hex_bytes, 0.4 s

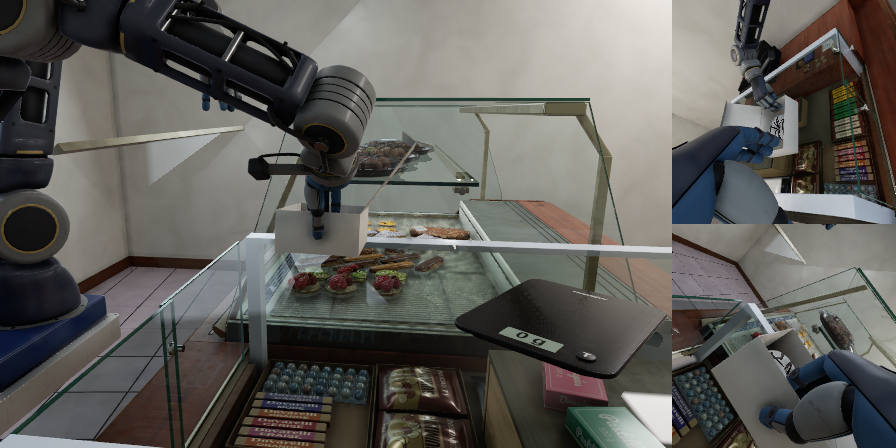R -24 162 660, -2 97 22, -7 -22 97, 0, tips 14 33 104, 19 45 105, 4 43 105, -10 41 102. L -237 -4 983, 0 100 0, -55 0 84, 81, tips 12 18 99, 18 -97 100, 3 -97 101, -11 -98 98. Camera 492, 0 23 97, 100 0 0

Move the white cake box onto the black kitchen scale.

6CE6FD7AE7DB7AC932FFF800800800800800800800800800800800800800800800800800800000800800800800800800800800800800800800
